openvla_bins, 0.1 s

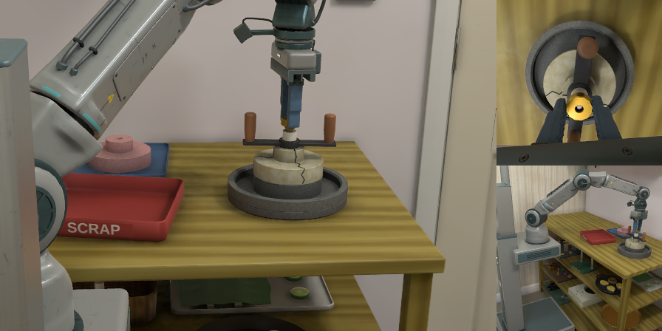R 71 -82 1408, -3 95 31, -23 -31 92, 30. Base. Camera 519, 2 -95 -32

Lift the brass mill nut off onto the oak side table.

128 128 128 129 87 115 1 128 128 128
